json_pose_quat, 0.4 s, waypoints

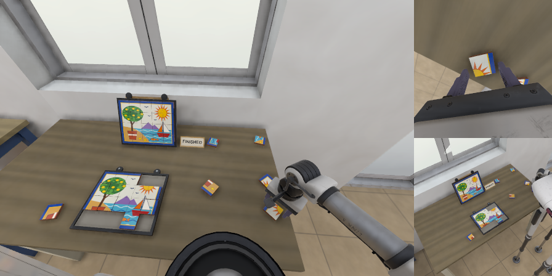R 538 -166 40, 1 0 -100, 54 84 1, 66. Base. Camera 249 21 634, 68 18 -71, 26 -97 0
{"arm": {"position": [0.538, -0.166, 0.040], "rotation": [0.003, 0.283, 0.959, 0.003], "gripper": 0.066}, "base": [0.000, 0.000, 0.000]}

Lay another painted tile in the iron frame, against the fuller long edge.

{"arm": {"position": [0.538, -0.167, 0.036], "rotation": [0.003, 0.282, 0.959, 0.001]}}
